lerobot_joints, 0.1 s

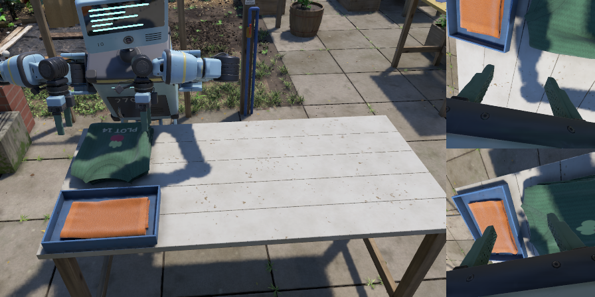R joints 153 44 -90 111 -77 96 157, 490 -194 1046, 27 -1 -96, -96 0 -27, 77. L joints 150 29 -86 107 -79 95 -12, 487 92 1045, 28 -2 -96, -96 0 -29, 77. Torso joints 310. Base. Camera 1583 292 1798, -78 5 -63, 7 100 0
{"right_j1.pos": 153.1, "right_j2.pos": 44.3, "right_j3.pos": -90.0, "right_j4.pos": 111.2, "right_j5.pos": -77.3, "right_j6.pos": 95.7, "right_j7.pos": 157.2, "right_grip.pos": 70, "left_j1.pos": 149.9, "left_j2.pos": 29.3, "left_j3.pos": -85.8, "left_j4.pos": 106.6, "left_j5.pos": -78.7, "left_j6.pos": 94.9, "left_j7.pos": -11.9, "left_grip.pos": 70, "t1.pos": 310.3, "forward.pos": 0.0, "left.pos": 0.0, "turn_left.pos": 0.0}

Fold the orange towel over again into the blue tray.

{"right_j1.pos": 154.0, "right_j2.pos": 44.7, "right_j3.pos": -90.3, "right_j4.pos": 111.6, "right_j5.pos": -76.5, "right_j6.pos": 95.8, "right_j7.pos": 157.2, "right_grip.pos": 70, "left_j1.pos": 150.3, "left_j2.pos": 29.1, "left_j3.pos": -85.7, "left_j4.pos": 106.9, "left_j5.pos": -78.4, "left_j6.pos": 95.5, "left_j7.pos": -11.6, "left_grip.pos": 70, "t1.pos": 309.5, "forward.pos": -0.1, "left.pos": -0.1, "turn_left.pos": 0.0}
